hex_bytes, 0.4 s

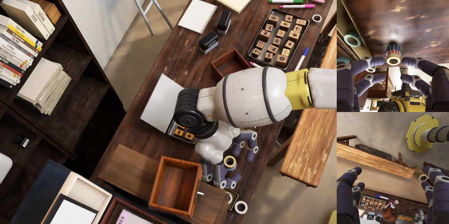R 716 1078 582, -17 98 2, -9 0 -100, 202, tips 29 -117 235, 29 116 235, -29 116 235, -29 -116 235. L 84 1229 305, 41 87 -29, 57 0 82, 49, tips 29 38 212, 29 -37 212, -29 -37 211, -29 37 211. Camera 1279, -11 92 39, 99 12 0

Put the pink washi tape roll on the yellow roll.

8008008008008008000008008008008008008008008008008008008007329666B6800800800C0D800800800800800800800800800800800800
